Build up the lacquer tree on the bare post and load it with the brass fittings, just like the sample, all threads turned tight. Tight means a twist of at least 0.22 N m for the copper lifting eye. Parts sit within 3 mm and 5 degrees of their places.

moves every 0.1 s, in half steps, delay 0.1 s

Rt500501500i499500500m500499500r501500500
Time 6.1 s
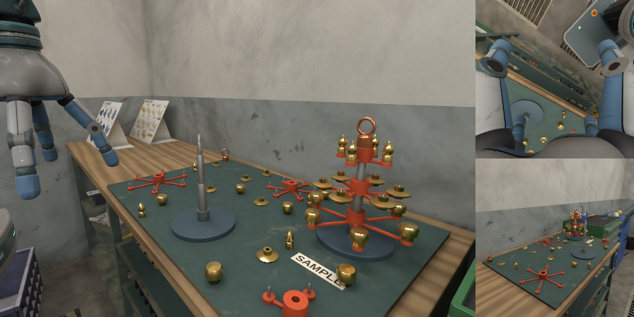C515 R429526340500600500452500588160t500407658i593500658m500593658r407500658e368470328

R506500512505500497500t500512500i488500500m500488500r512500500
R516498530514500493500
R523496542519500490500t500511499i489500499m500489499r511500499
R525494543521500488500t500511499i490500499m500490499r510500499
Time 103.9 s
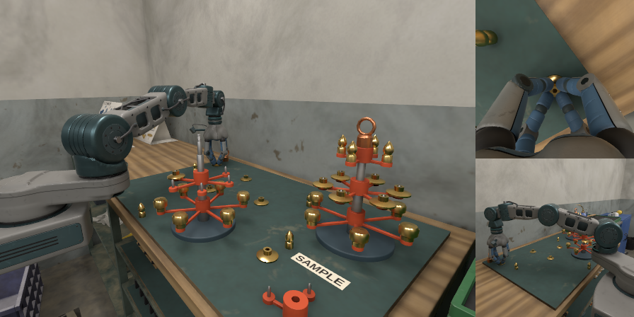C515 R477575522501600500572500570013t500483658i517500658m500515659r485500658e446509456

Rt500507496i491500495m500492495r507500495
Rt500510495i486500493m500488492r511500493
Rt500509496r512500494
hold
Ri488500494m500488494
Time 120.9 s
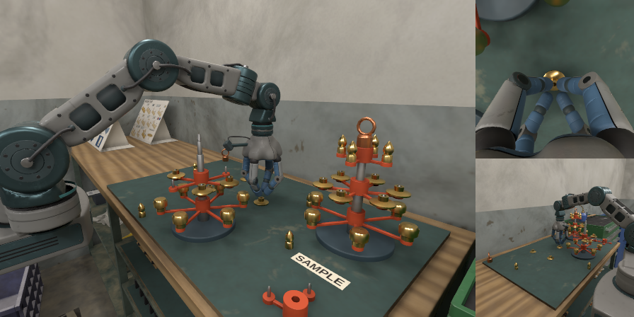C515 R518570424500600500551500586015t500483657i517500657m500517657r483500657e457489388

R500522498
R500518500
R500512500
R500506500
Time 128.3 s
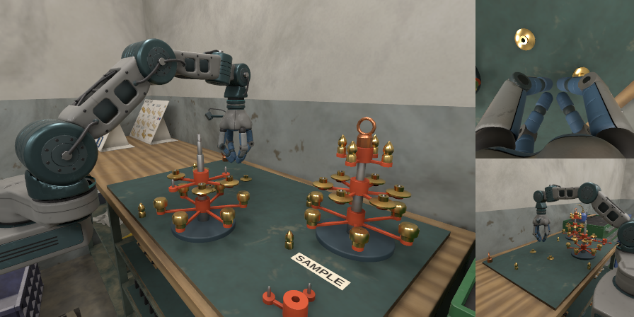C515 R501559463499600500592501540016t500482658i518500658m500518657r482500657e455489412

R530554556500522498500
R522538538500516498500
R513524522500510498500
R506510510
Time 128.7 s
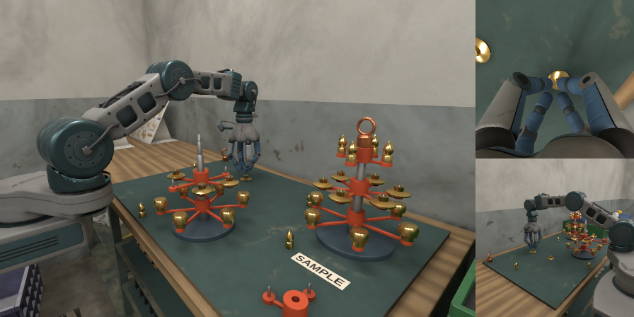C515 R507568474499600500596501527016t500482658i518500658m500518657r482500657e459495421

R501504502
hold
hold
hold
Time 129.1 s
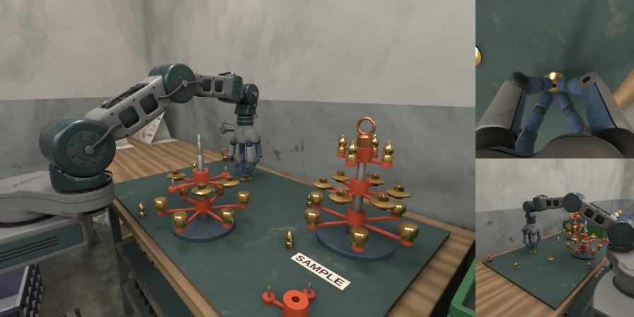C515 R507570475500600500597500525016t500482658i518500658m500518657r482500658e459496422

hold
R500508498
R502514499500502500500
R502520499
R502522499e502514499
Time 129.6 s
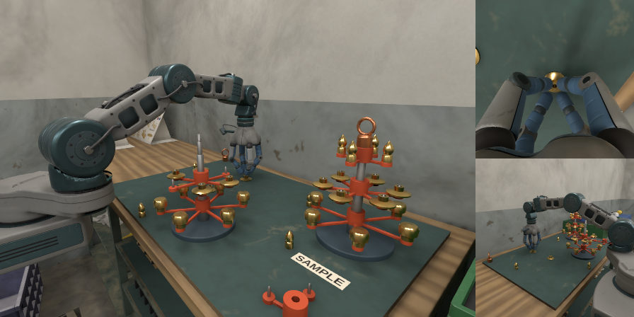C515 R508572475500600500597500524016t500482658i518500658m500518657r482500658e460497422

R500518498e502514499
R500512500
R500506500
hold
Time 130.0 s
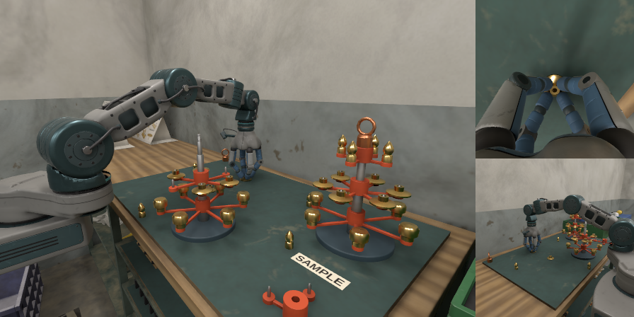C515 R508575474500600500597500524016t500482658i518500658m500518657r482500658e460499422

hold
Rt500506500i494500500m500495500r505500500
hold
Rt500500499i499500500m500495500r503500500
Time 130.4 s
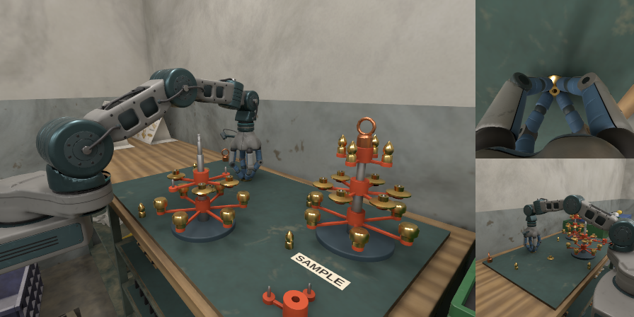C515 R508575474500600500597500524013t500484659i516500659m500516658r484500658e460499421

Rt500503497i495500496m500495497r505500497
Rt500507496i490500494m500491494r509500494
Rt500510496i486500493m500488493r513500493
Rt500509496r512500494
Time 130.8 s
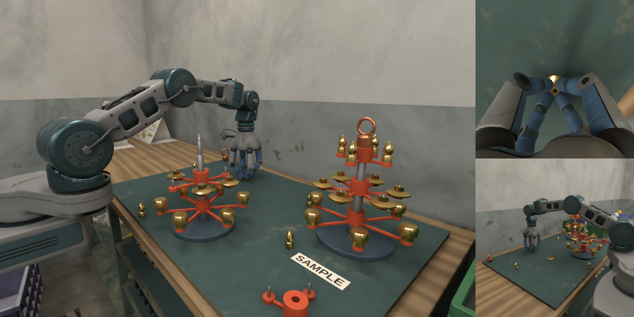C515 R508575474500600500597500524012t500484657i516500657m500515657r485500657e460499421

hold
hold
R500492500
R500482498
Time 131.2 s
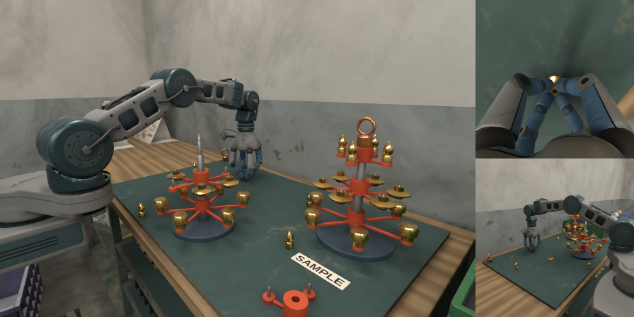C515 R508575474500600500597500524011t500485657i515500657m500515657r485500657e460499421

R497468487
R492460473
R485452451
R478446435
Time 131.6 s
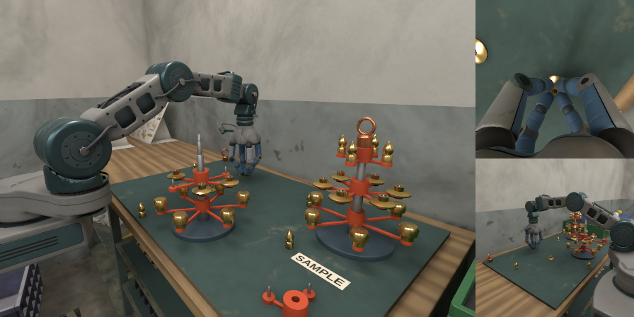C515 R507569470500600500597500524011t500485657i515500658m500515657r485500657e459495419

R475444420
R477442415500500500500
R480444409e466460426
R482446408e464466426
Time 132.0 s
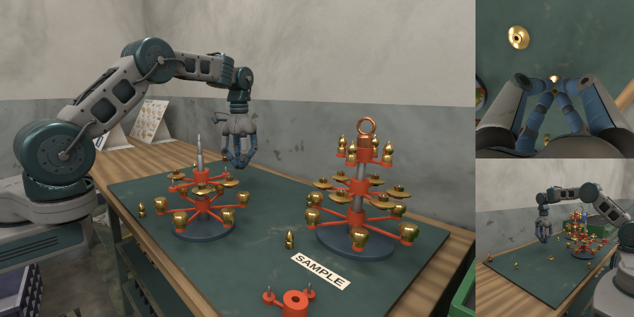C515 R501555451501600501597499524011t500485657i515500658m500515657r485500657e449483400

R485450404
R485452404
R486456402
R484458402
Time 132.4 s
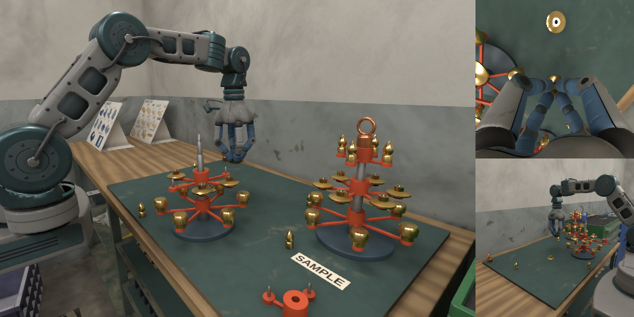C515 R499546433501600501597499524011t500485657i515500658m500515657r485500657e443477388

R483464406
R481468414
R484476428
R486482443
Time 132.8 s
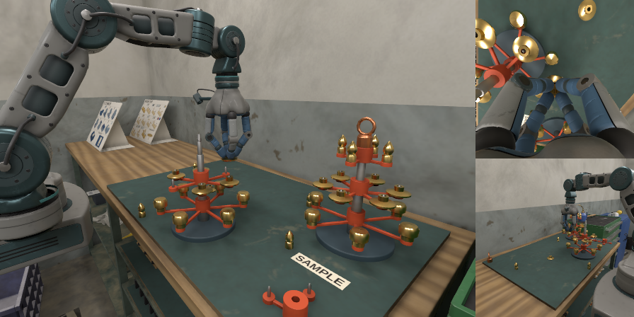C515 R494538411501600501597499524011t500485657i515500658m500515657r485500657e433470373

R490490463
R495494478
R498496489
hold
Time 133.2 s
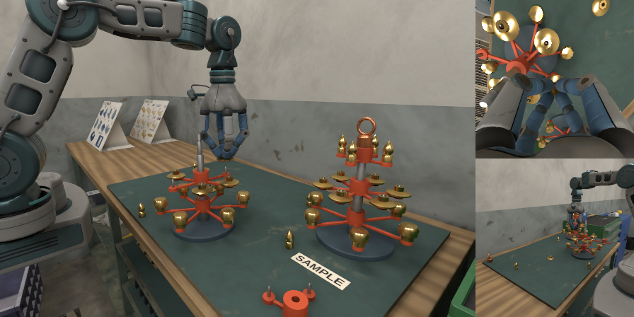C515 R493537406500600500597499524011t500485657i515500658m500515657r485500657e430468370

R500500500
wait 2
R500510500
R502518500
R502522500
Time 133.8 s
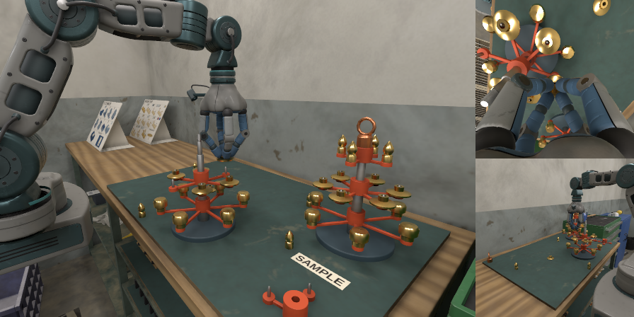C515 R493537405500600500597500524011t500485657i515500658m500515657r485500657e430468370

R500524500500500502500
R500524500
R500522500
R500520502e500510498
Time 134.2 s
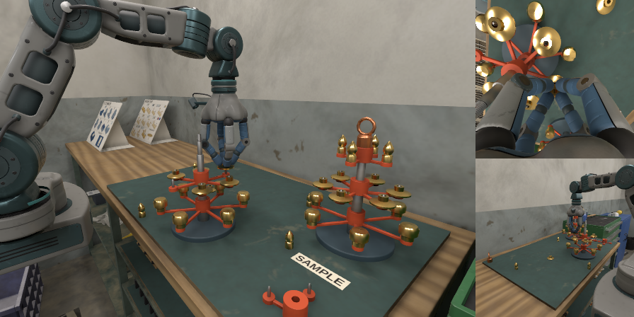C515 R493542405499600500597501524011t500485657i515500658m500515657r485500657e431469370

R500516502
R500510500
R500506500
hold
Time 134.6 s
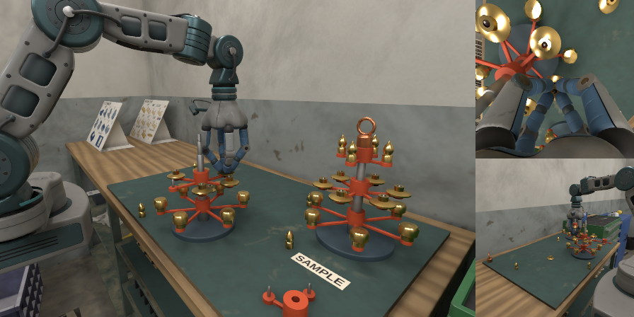C515 R493546406499600500597501524011t500485657i515500658m500515657r485500657e432471370

hold
hold
Rt500504498i494500497m500494497r506500497
Rt500501500i501500500m500501500r501500500
Rt500498500i502500500m500502500r498500500
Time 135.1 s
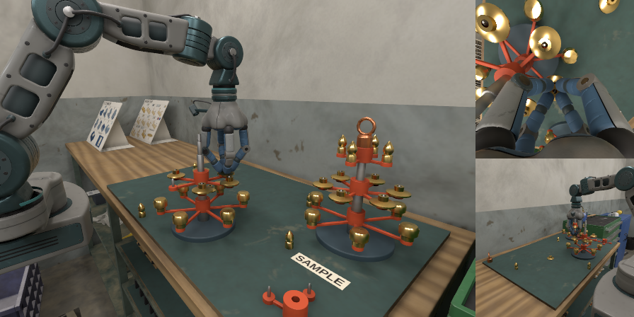C515 R493546406499600500597501524011t500485657i515500658m500515657r485500657e432471370

Rt500496500i504500500m500504500r496500500
Rt500494500i505500500m500505500r494500500
Rt500495500i505500500
Rt500496500i503500500
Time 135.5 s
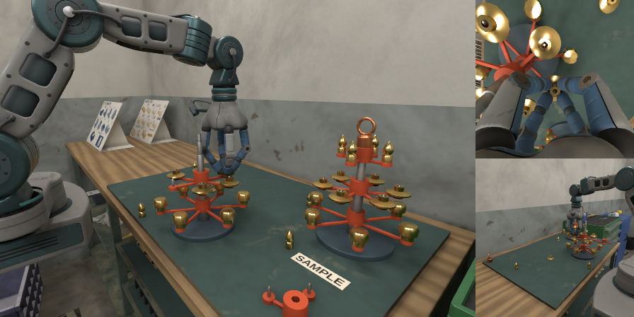C515 R493546406499600500597501524019t500481657i519500658m500519658r481500657e432471370

hold
R500494502t500500501
R497484505t500501500
R491478521
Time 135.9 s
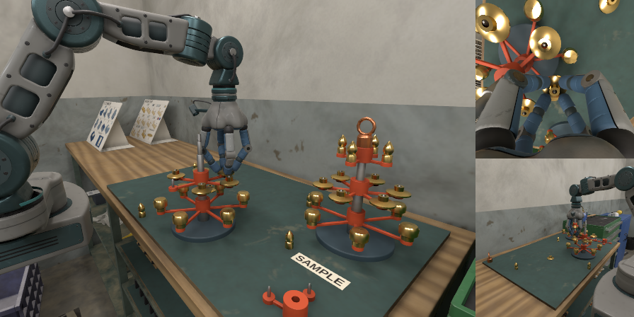C515 R493546406499600500597501524026t500477658i522500658m500522658r478500658e432471370

R481480547
R473492574t500502499i497500499m500497499r503500499
R467510591498500500500t500505498i492500497m500492497r508500497
R470534594t500501500i498500499m500498499r502500499
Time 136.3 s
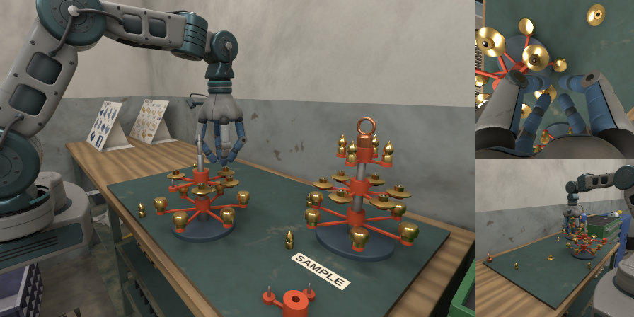C515 R489543417500600500597500524022t500479657i521500657m500521657r479500657e431470376

R477558589t500502499i495500498m500495498r505500498
R479572581t500501501i500500501m500500501r500500501e519528552
R476576577t500501500i499500500m500499500r501500500e514532548
R474570570t500503499i495500498m500495498r505500498
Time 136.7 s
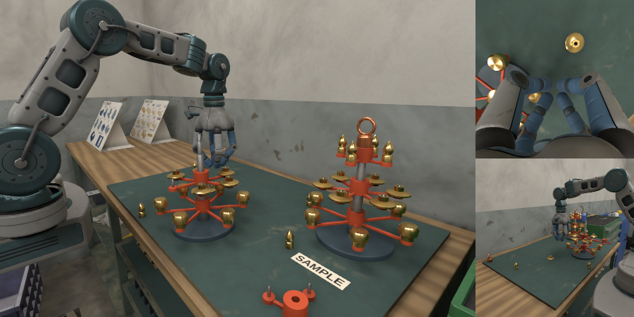C515 R483555436500600499597501524016t500482657i517500656m500517656r483500656e435475388

R473564564t500499500i500500501m500500501r500500501
R476552550t500502500i496500499m500496499r503500499
R485536531t500499501i502500501m500502501r498500501
R492520517t500503499i496500498m500496498r504500498
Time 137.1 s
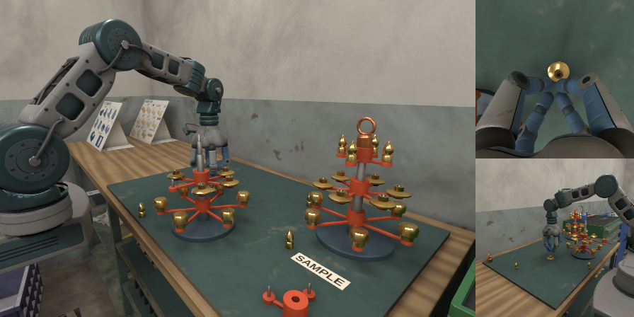C515 R478568449500600499597501524012t500483656i514500656m500514656r485500656e437479396

R496508507502500500500t500499501i503500502m500503502r497500502
hold
Rm500504502
hold
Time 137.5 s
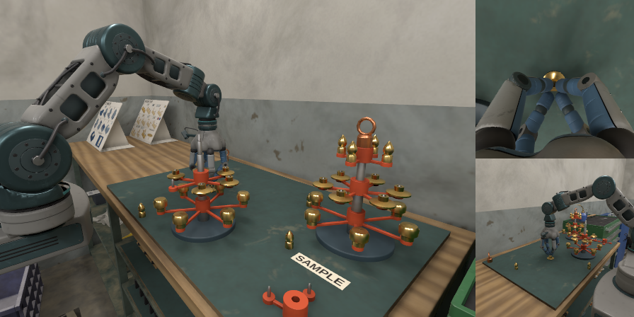C515 R477570450500600500597501524013t500483657i516500657m500515657r484500657e437480396

Ri501500500
hold
R500508498
R500516498
R500522498500498498500
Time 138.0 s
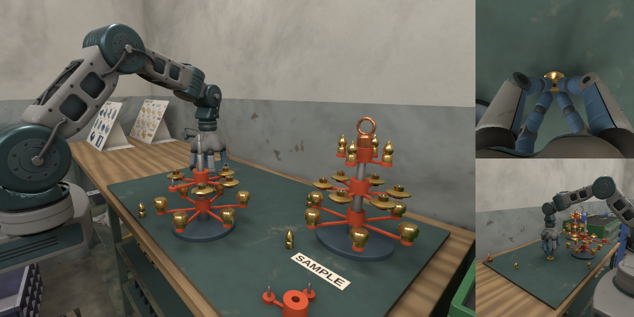C515 R477571450499600500597501524016t500482657i517500657m500517658r483500658e437480396

R502522499
R500518498
R500512500
R500506500
